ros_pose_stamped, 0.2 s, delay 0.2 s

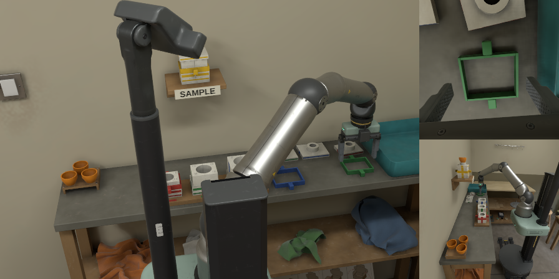R 451 -512 49, 0 0 -100, -4 -100 0, 102. Base. Camera -904 127 936, 87 -10 -49, -14 -99 -6
pose: {position: {x: 0.4511, y: -0.5124, z: 0.0485}, orientation: {x: -1.000, y: 0.018, z: -0.001, w: 0.001}}
gripper: {position: 0.1016}
base: {forward: 0.0000, left: 0.0000, turn_left: 0.000}

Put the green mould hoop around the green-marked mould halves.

pose: {position: {x: 0.4529, y: -0.5130, z: 0.0164}, orientation: {x: -1.000, y: 0.018, z: -0.002, w: 0.000}}
base: {forward: 0.0000, left: 0.0001, turn_left: 0.000}
